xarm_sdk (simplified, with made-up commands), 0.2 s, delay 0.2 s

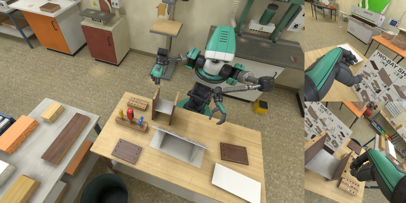R 600 -282 369, 0 0 -100, 98 21 0, 0, tips 15 40 124, 24 53 126, 7 54 125, -10 41 62, -22 40 56. L 622 195 276, 80 -14 -58, -24 -97 -9, 42, tips 15 -18 124, 21 -75 126, 3 -75 125, -13 -76 122, -28 -78 109. Base. Camera 1331 88 1209, -52 -30 -80, -53 85 3
right.set_servo_cartesian([600.1, -281.8, 368.7, -180.0, 0.0, 102.1])
right.set_gripper_position(0)
right.move_thumb(15.0, 39.7, 124.3)
right.move_index(23.9, 53.2, 125.8)
right.move_middle(6.7, 54.4, 124.7)
right.move_ring(-9.5, 41.2, 62.3)
right.move_little(-21.6, 40.0, 56.2)
left.set_servo_cartesian([622.2, 194.9, 276.3, -171.5, -53.9, -20.8])
left.set_gripper_position(372)
left.move_thumb(15.2, -18.0, 124.1)
left.move_index(21.0, -75.1, 125.5)
left.move_middle(3.5, -74.9, 125.4)
left.move_ring(-12.6, -75.6, 121.8)
left.move_little(-27.8, -78.1, 108.9)
base.move(0.0, 0.0, 0.0)

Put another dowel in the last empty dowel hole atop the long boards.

right.set_servo_cartesian([599.0, -275.4, 353.3, -180.0, -0.1, 102.1])
right.set_gripper_position(1)
right.move_thumb(15.4, 43.0, 123.2)
right.move_index(23.3, 51.2, 125.1)
right.move_middle(6.6, 53.1, 124.0)
right.move_ring(-9.6, 41.3, 62.3)
right.move_little(-21.4, 40.0, 56.1)
left.set_servo_cartesian([622.3, 194.6, 276.2, -171.5, -53.8, -20.8])
left.set_gripper_position(376)
left.move_thumb(15.3, -17.3, 124.3)
left.move_index(20.9, -75.5, 125.5)
left.move_middle(3.9, -75.7, 125.7)
left.move_ring(-12.6, -74.9, 121.5)
left.move_little(-27.9, -77.5, 109.4)
